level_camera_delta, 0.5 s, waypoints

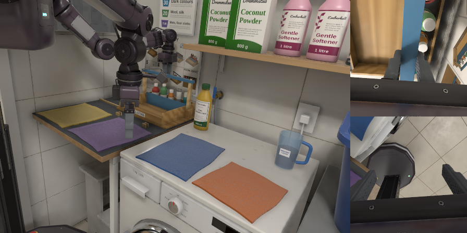R -109 277 647, 0 100 0, 19 0 -98, 110. L -26 261 1347, 0 100 0, 63 0 77, 23. Base. Camera 1321, 3 35 94, 100 -8 0

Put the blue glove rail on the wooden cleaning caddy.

R501500501 L501501501500500500477 B500500500
